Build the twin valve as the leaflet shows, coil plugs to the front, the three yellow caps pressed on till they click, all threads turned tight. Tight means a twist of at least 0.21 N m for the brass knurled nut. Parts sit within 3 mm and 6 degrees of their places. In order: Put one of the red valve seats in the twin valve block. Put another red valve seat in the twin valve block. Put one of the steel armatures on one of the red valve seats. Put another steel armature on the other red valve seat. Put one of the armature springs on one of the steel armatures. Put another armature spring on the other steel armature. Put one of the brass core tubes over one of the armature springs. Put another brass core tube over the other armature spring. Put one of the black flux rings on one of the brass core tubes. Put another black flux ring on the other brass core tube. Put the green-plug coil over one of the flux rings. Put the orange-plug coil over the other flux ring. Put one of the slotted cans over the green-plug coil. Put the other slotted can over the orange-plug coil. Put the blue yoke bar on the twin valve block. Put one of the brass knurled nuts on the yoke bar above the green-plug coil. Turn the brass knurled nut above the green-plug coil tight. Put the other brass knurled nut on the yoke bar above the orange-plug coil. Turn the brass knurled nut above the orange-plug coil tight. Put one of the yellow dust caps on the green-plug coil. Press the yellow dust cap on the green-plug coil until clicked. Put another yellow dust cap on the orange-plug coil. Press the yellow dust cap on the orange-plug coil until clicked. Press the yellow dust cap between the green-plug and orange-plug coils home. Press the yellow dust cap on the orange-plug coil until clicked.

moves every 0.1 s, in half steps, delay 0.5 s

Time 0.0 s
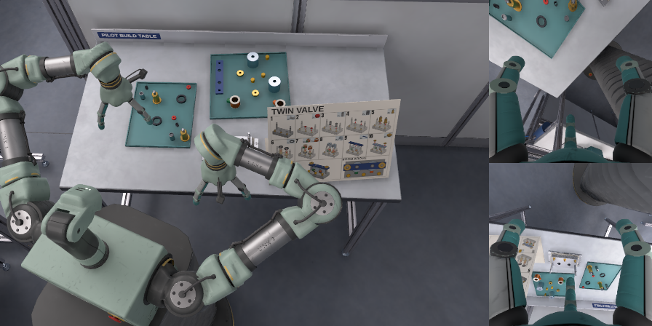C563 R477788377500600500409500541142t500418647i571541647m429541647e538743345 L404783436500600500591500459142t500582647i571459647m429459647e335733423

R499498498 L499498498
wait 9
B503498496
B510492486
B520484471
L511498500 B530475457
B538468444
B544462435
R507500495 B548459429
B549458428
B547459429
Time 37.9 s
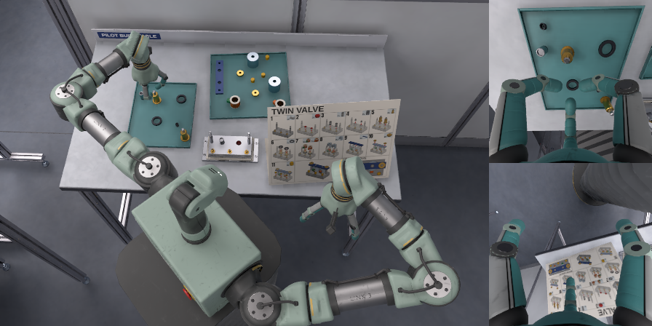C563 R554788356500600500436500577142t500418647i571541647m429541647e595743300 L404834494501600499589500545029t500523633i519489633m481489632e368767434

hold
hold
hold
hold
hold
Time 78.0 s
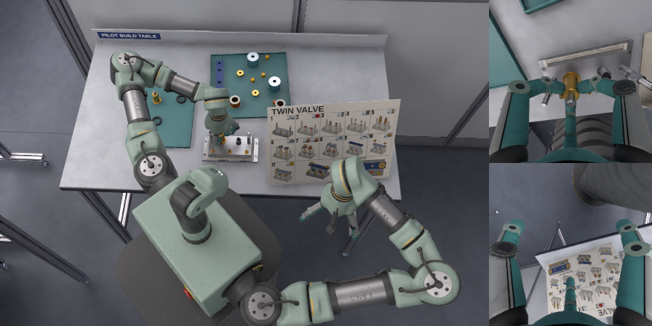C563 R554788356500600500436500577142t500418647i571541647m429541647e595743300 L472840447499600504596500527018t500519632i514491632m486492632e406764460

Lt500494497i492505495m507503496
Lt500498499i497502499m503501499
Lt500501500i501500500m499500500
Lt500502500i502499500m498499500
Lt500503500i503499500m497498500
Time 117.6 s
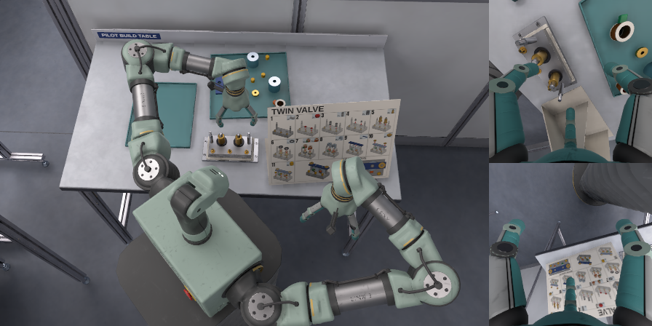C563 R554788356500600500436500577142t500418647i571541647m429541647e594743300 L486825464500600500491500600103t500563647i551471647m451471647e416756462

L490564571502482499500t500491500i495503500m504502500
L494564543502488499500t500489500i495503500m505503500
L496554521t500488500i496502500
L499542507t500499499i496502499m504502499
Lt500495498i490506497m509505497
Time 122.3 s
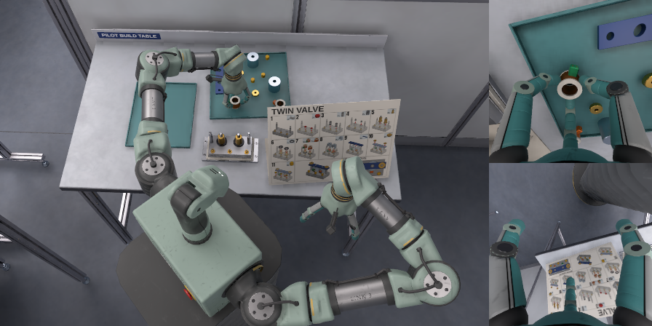C563 R554788356500600500436500577142t500418647i571541647m429541647e594743300 L483852494500600500464500593033t500523647i522487646m479488646e423768464

L493432466500578500500
L491440463500596500500
L490450459500608500500
L490458459500612500500
L490464459500614500500
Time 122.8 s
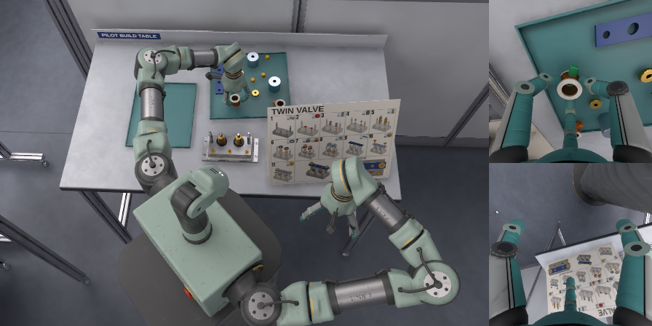C563 R554788356500600500436500577142t500418647i571541647m429541647e594743300 L483846493500600500470500595032t500523646i522487646m479488646e421764464

L490470459500614500500
L491472461500614500500
L493474460500614500500
L491476461500614500500e492482497
L491478461500614500500e490480496
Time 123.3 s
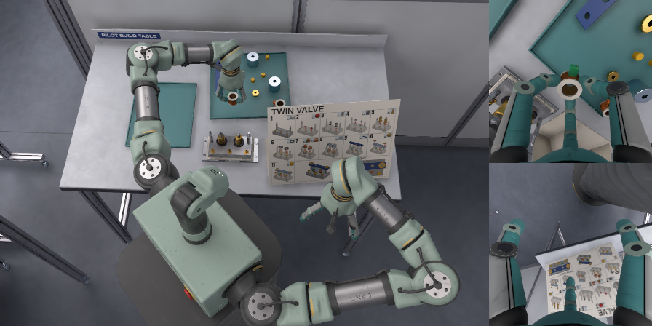C563 R554788356500600500436500577142t500418647i571541647m429541647e594743300 L482836487500600500524500597032t500523646i522487646m479488646e417760463

L491480461500614500500
L491480461500614500500
L491482461500614500500
L491482461500614500500i482509491
L491484461500612500500
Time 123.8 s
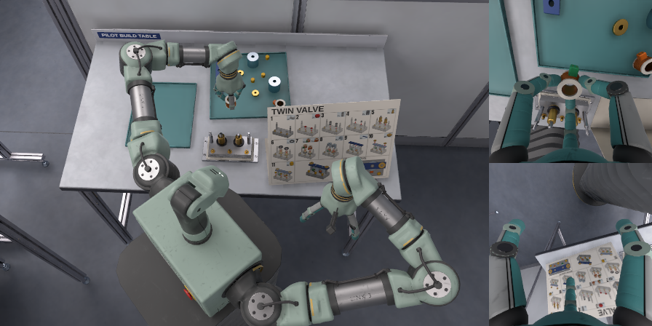C563 R554788356500600500436500577142t500418647i571541647m429541647e594743300 L480832479500600500587500550032t500523646i522487646m479488646e413756461

L491482461500612500500
L493482460500614500500
L493482460500614500500
L493484460500614500500
L490484459500614500500
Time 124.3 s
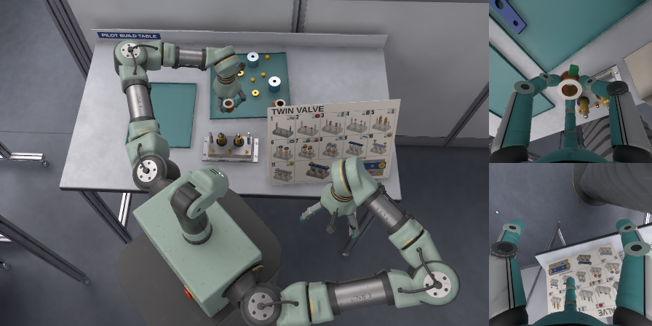C563 R554788356500600500436500577142t500418647i571541647m429541647e594743300 L478829473500600500598500479032t500523646i521487646m479488646e410754460

L490484459500614500500
L489482457498614501500
L489482457498614501500
L490482454498614501500
L489480451500614500500e495500498
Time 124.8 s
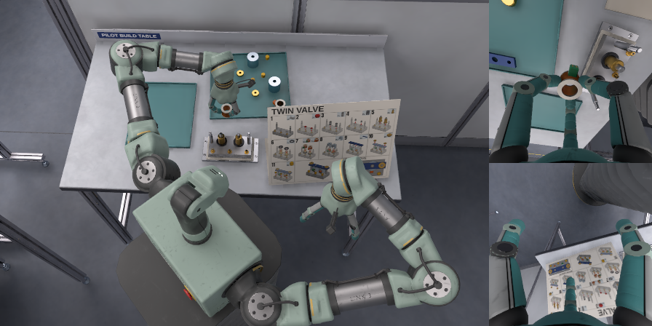C563 R554788356500600500436500577142t500418647i571541647m429541647e594743300 L477826466500600500558500419032t500523646i521487646m479488646e408753460

L488480449500612500500e493504499
L487480447500606500500e493502499
L487484447500596500500e493498499
L488488449500584500500i483511491m517510492e497494499
L491498456500564500500e504496500
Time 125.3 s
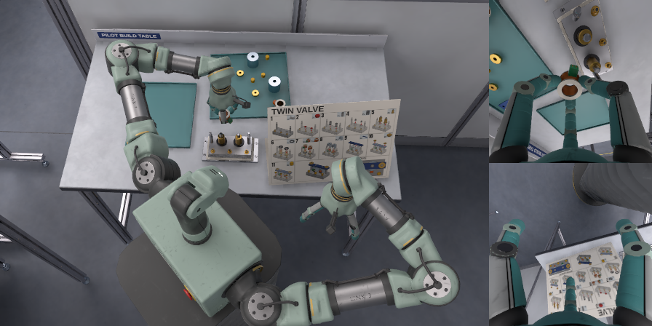C563 R554788356500600500436500577142t500418647i571541647m429541647e594743300 L475824458500600499489499401032t500523646i521487646m479488646e405752459

L494512470e503502503
L497518482e506504504
L499516492e508504503
hold
hold
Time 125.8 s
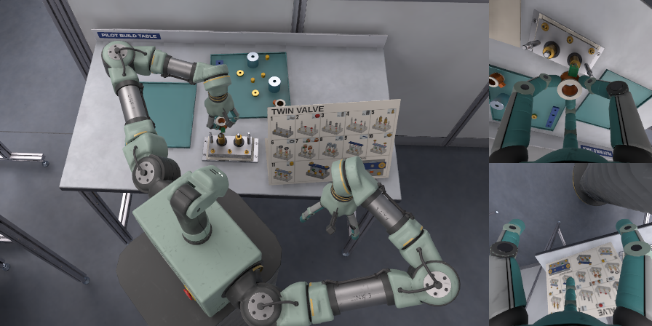C563 R554788356500600500436500577142t500418647i571541647m429541647e594743300 L473821449500600500431500427032t500523646i521487646m479488646e404752458

hold
hold
L497510499499500498500
L497524499
L496536500
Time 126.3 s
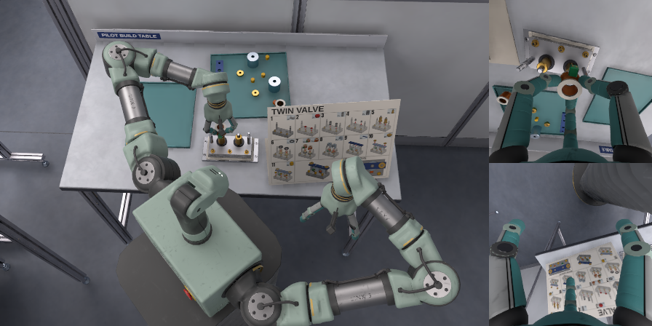C563 R554788356500600500436500577142t500418647i571541647m429541647e594743300 L472824447499600500423499436032t500523646i521487646m479488646e404753458

L497536499
L497528497
L499520496
L500514496
L500514496
L499524498
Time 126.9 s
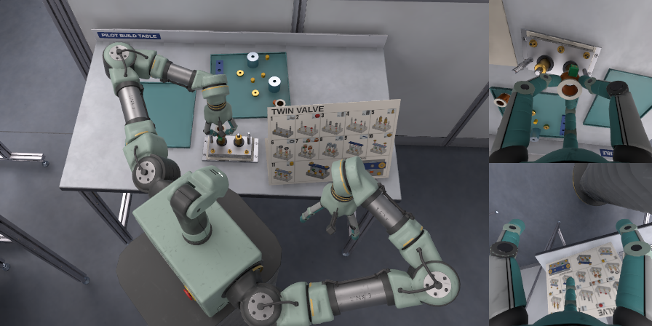C563 R554788356500600500436500577142t500418647i571541647m429541647e594743300 L472829447500600499423500436032t500523646i521487646m479488646e404755458

L499534498
L499538498
L499536498
L501524497
hold
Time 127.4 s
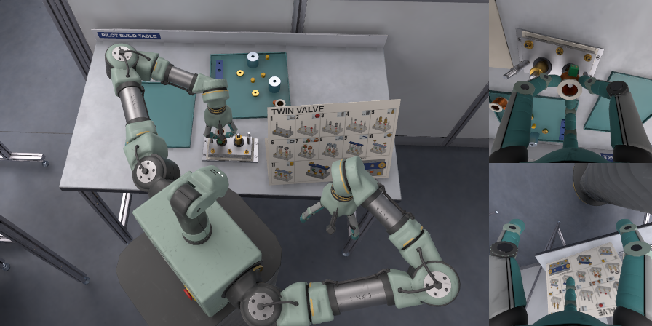C563 R554788356500600500436500577142t500418647i571541647m429541647e594743300 L472833447500600499423500436032t500523646i521487646m479488646e405756459

hold
L499498496
hold
hold
Lt500493497i491505496m509505496
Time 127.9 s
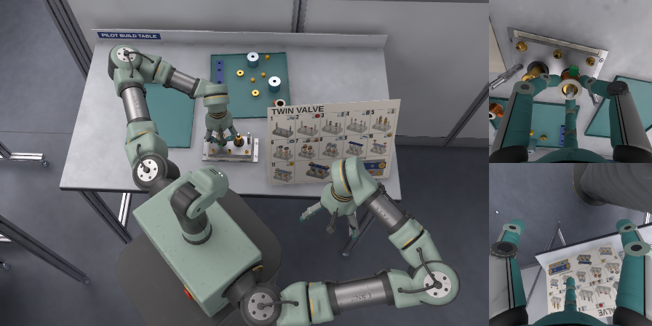C563 R554788356500600500436500577142t500418647i571541647m429541647e594743300 L472839447500600499423500436032t500523646i521487646m479488646e406758459

Lt500501500i499500500m501500500
Lt500501500i501499500m499499500
Lt500502500i502499500m498499500
Lt500503500i503498500m497498500
Lt500509500i507496500m493496500
Lm493496500
L499498498t500506500
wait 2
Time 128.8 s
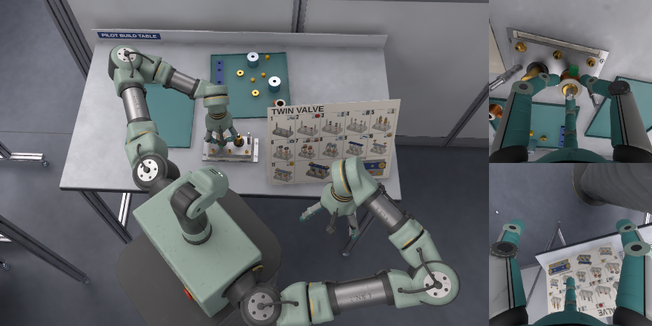C563 R554788356500600500436500577142t500418647i571541647m429541647e594743300 L472839447500600499423500436038t500526647i524486646m477486646e406758460

hold
hold
L499490498
L499476498
L501452497
L502426499
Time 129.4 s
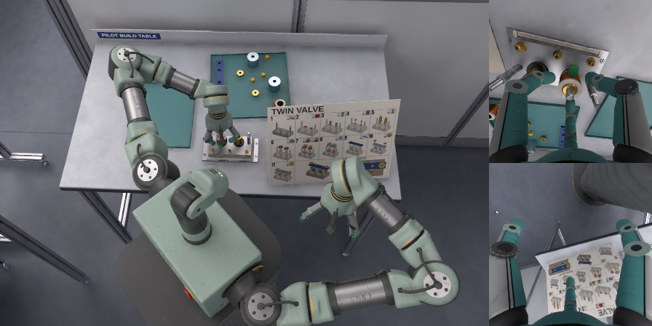C563 R554788356500600500436500577142t500418647i571541647m429541647e594743300 L472840447500600499423500436054t500535647i530482646m470482646e406758460

L506400509500490500500
L513380521500474500500e500454494
L524378538500452500500
L542392556500428500500
L559422571501412502500
L575454580499402503500
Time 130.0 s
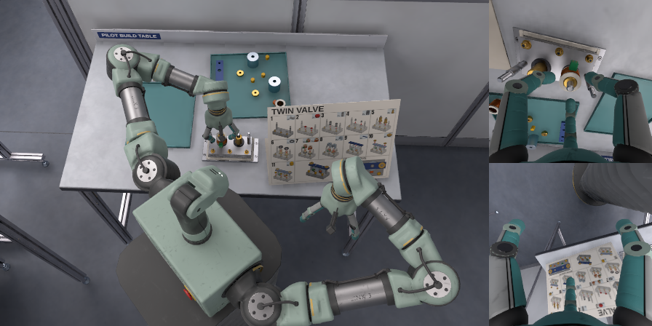C563 R554788356500600500436500577142t500418647i571541647m429541647e594743300 L472831448500600499424500436054t500535647i530482646m470482646e404756459

L589484583501396502500
L597506582500394500500
L606520580502396499500
L613528577502398499500
L617536576502404499500
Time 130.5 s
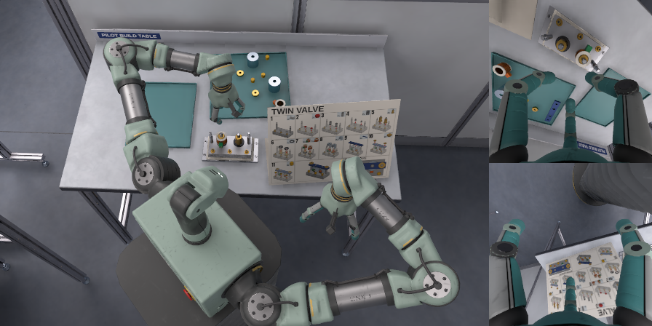C563 R554788356500600500436500577142t500418647i571541647m429541647e594743300 L478814457501600499451500413054t500535647i530482646m470482646e407749459

L620544573502410499500
L620554568502418499500
L616566563502424499500
L606576554502434499500
L589586544502444499500
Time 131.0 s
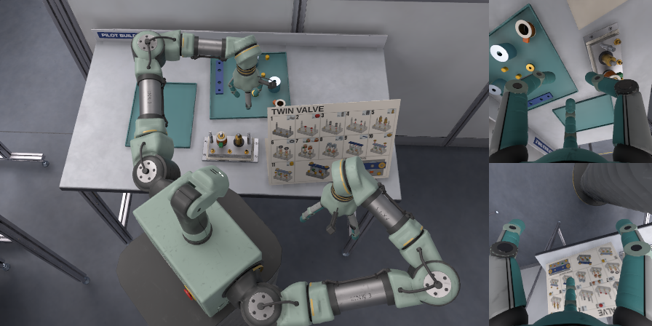C563 R554788356500600500436500577142t500418647i571541647m429541647e594743300 L499816474500600499523499403054t500535647i530482646m470482646e430748463

L567588531502460499500
L543586521504476499500
L523574510
L510558504
L502538499502498499500
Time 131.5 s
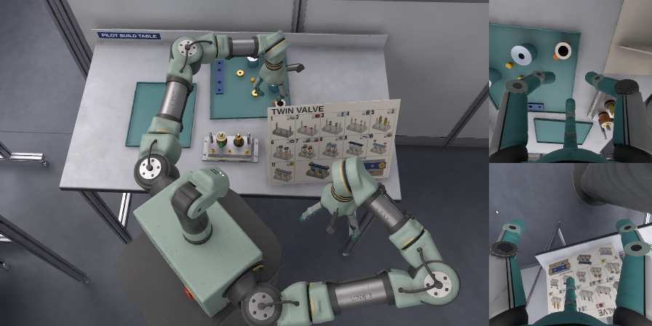C563 R554788356500600500436500577142t500418647i571541647m429541647e594743300 L519827485500600499563499422054t500535647i530482646m470482646e451754463

L499520498
hold
hold
hold
hold
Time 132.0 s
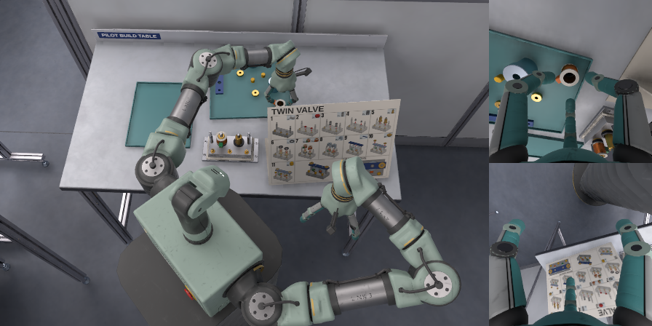C563 R554788356500600500436500577142t500418647i571541647m429541647e594743300 L527843489500600500573500432054t500535647i530482646m470482646e464766461

L495508498500504500500
L490518497500506500500
L490530497500506500500
L493534499
L497532499
L497526497
L499516496
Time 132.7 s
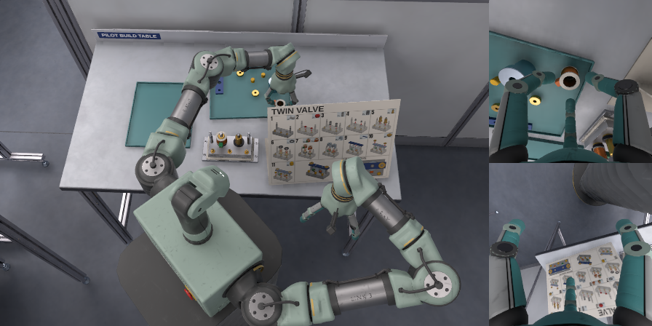C563 R554788356500600500436500577142t500418647i571541647m429541647e594743300 L527844489500600500573500432054t500535647i530482646m470482646e464767461

hold
hold
hold
hold
Lt500495500i496502500m504502500
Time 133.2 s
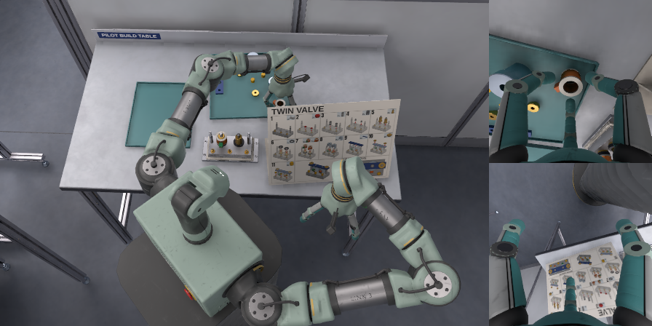C563 R554788356500600500436500577142t500418647i571541647m429541647e594743300 L526850489500600500572500430054t500535647i530482646m470482646e464770460

hold
Lt500495500i496502500m504502500
Lt500495500i496503500m504503500
Lt500495500i496503500m504503500
Lt500495500i496502500m504502500
Lt500495500i496502500m504502500
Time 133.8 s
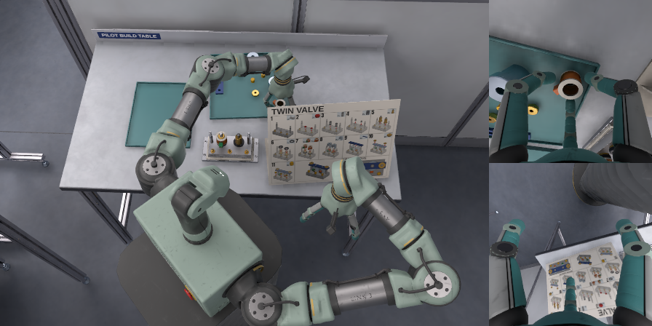C563 R554788356500600500436500577142t500418647i571541647m429541647e594743300 L526852489500600500572500430048t500531647i528484646m472484646e464771460

Lt500499500i499501500m504502500
Lt500495498i494504498m506504498
Lt500490495i487508494m513507494
Lt500485493i481510491m518510491
Lt500486494i482510491m517510491
L499488496
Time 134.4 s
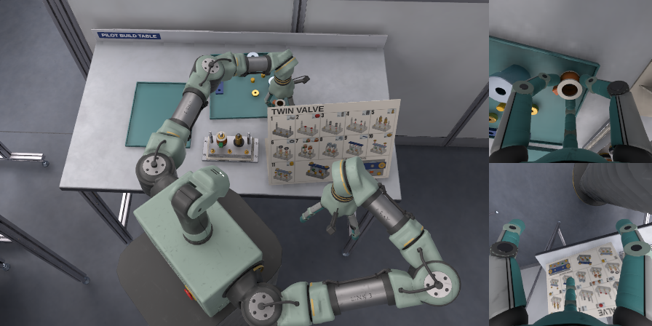C563 R554788356500600500436500577142t500418647i571541647m429541647e594743300 L526851489500600500572500430036t500525647i523486647m477487647e464771460

L497474497
L487450490500494500500
L472426479500480500500
L450412462500456500500
L426410444500430500500
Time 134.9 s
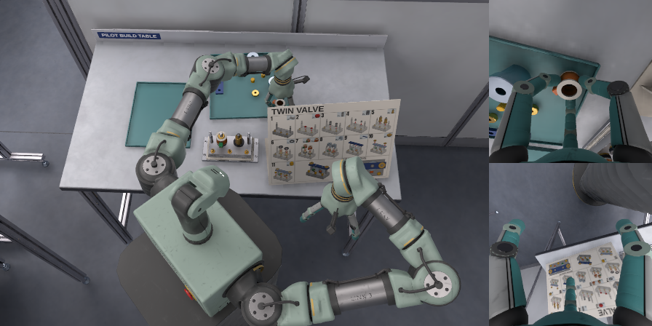C563 R554788356500600500436500577142t500418647i571541647m429541647e594743300 L526852489500600500572500430033t500523646i522487646m478488646e464771460

L412420430500408500500
L407434423500394500500
L411448424500388500500
L419458427498386501500
L427464430498386501500
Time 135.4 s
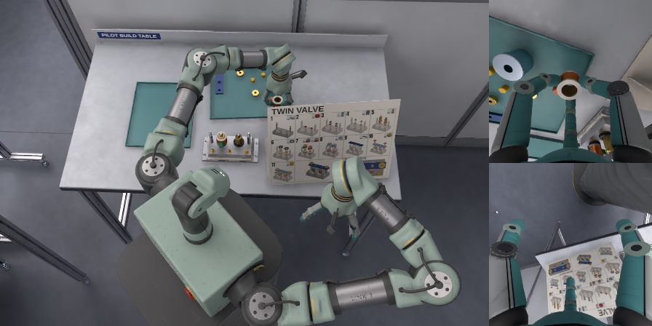C563 R554788356500600500436500577142t500418647i571541647m429541647e594743300 L520840485500600500582500443033t500523646i522487646m478488646e455763463

L431468431498386501500m517508492e430498498
L436472433498384501500e438500497
L443472432500384500500e447498496
L447472433500384500500
L453472432500386500500
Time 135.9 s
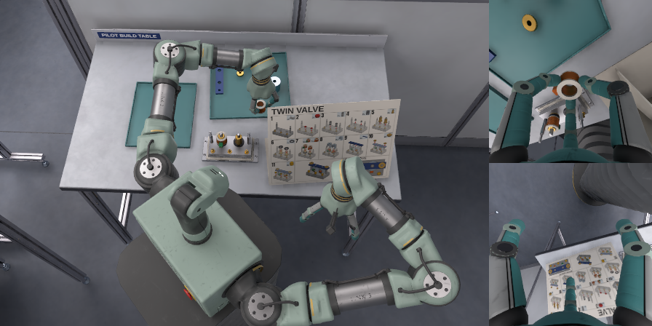C563 R554788356500600500436500577142t500418647i571541647m429541647e594743300 L506831473500600500600500501033t500523646i522487646m478488646e438759465

L458470433498388501500
L462470433498392501500
L469472435498402501500
L477480436501416502500
L484492448501436502500
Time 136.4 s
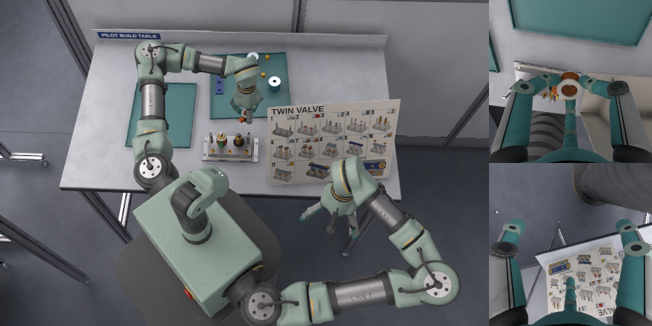C563 R554788356500600500436500577142t500418647i571541647m429541647e594743300 L494826460501600500568499573033t500523646i522487646m479488646e423759464

L490508463
L496516480
hold
hold
hold
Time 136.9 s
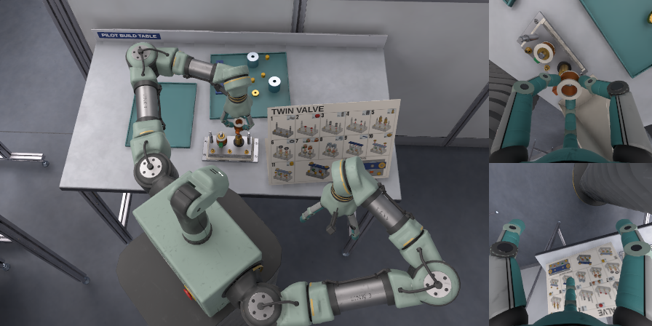C563 R554788356500600500436500577142t500418647i571541647m429541647e594743300 L488822450500600500517500598033t500523646i522487646m479488646e419760463

L499498496
hold
hold
L499512498498500501500
L501526497
